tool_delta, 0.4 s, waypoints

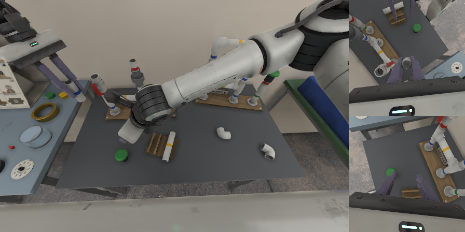R -164 421 232, -48 85 22, 42 0 91, 65. L -338 313 328, 23 96 -13, -43 -1 -90, 25. Base. Head -2 54. Camera 571, 0 81 58, 100 0 0

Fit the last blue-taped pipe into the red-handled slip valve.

R478433562507513490500 L464431444507500474475 B500500500
